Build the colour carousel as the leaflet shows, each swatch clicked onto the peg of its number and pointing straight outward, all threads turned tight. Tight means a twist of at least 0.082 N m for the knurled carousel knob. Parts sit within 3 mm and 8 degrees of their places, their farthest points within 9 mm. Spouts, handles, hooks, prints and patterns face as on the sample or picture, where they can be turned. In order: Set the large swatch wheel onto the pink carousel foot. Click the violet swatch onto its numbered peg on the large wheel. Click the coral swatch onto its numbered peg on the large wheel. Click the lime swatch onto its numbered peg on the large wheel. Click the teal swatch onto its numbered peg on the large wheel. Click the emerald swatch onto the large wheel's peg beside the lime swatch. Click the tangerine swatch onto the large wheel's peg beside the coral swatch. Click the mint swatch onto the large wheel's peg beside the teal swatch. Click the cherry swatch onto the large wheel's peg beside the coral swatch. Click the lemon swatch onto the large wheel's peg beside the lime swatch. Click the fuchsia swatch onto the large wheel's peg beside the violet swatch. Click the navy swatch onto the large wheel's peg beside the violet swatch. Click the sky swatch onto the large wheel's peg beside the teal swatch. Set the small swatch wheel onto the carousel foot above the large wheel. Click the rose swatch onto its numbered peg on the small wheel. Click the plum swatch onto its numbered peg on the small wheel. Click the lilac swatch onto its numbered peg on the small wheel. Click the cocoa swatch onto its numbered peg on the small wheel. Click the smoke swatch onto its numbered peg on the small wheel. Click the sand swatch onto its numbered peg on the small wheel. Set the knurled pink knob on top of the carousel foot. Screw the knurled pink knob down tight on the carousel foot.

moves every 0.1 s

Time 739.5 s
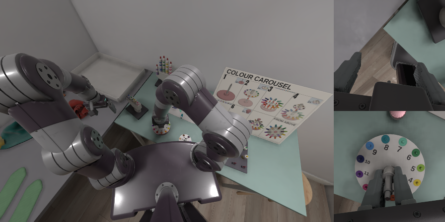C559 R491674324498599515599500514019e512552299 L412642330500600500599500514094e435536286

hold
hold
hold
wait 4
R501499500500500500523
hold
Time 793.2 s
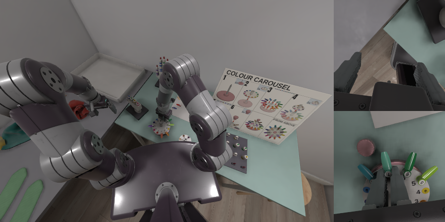C559 R496679336500600500588500453011e512556315 L412643330500600500599500514094e436538285

R501502499
R501502499
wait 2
R501500499
R501499499501500500510
R501498499501500500508
hold
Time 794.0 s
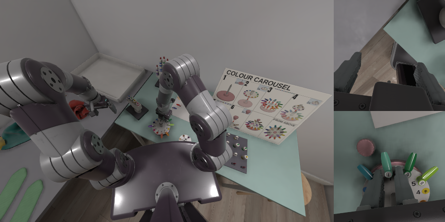C560 R496679335500600500588500453019e512556315 L412643330500600500599500514094e436538285

hold
R501497500
R502487501500502500500
R506479504500507500500
R516486513500521500500
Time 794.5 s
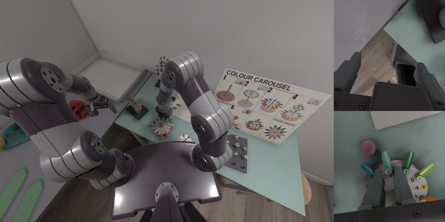C560 R497675336500600500587500451019e514552313 L412643330500600500599500514094e436538285

R526497524500535500504
R532505532500543500500
R535507536500548500500
R537507536500550500500
R538507536500551500500
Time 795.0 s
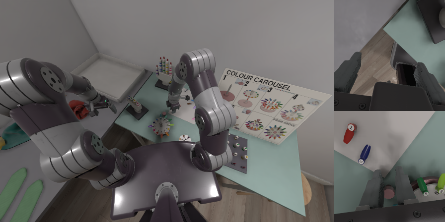C560 R511675352500600499532500405023e525556323 L412643330500600500599500514094e436538285

R537508534500550499500
R534509532501546499500
R525509525501534499500
R515508515501521499500
R507505506501510499500
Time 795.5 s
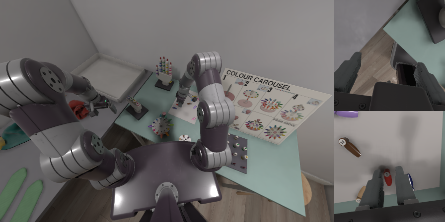C560 R528681368500600499454499411023e534563332 L412643330500600500599500514094e435538284

hold
hold
hold
hold
R500504499
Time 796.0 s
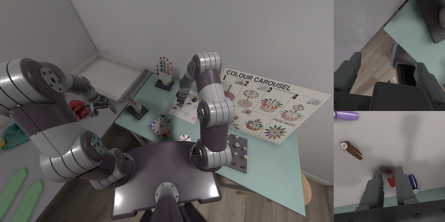C560 R528681369500600500451500413023e535564332 L412643330500600500599500514094e436538285

R500508499500499501500
R501509499
R501508499
R500505499
hold
